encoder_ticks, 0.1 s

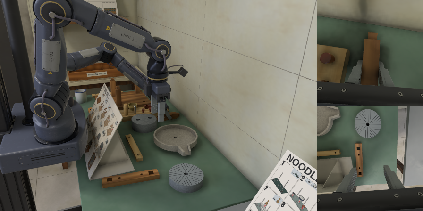R joints 20 10 11 104 -24 64 2, 401 -328 325, 0 0 -100, 0 -100 0, 58. L joints 28 78 36 75 -110 38 67, 662 215 19, 50 4 -87, 7 -100 0, 31. Torso joints 585. Base. Camera 119 -1108 726, 31 86 -41, 94 -34 1
2270,2163,2172,3234,1772,2782,2066,58,2369,2933,2459,2902,791,2484,2812,31,585,0,0,2048

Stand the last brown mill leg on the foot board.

2270,2162,2172,3233,1773,2782,2066,58,2362,2884,2479,2924,859,2524,2737,0,585,0,0,2048
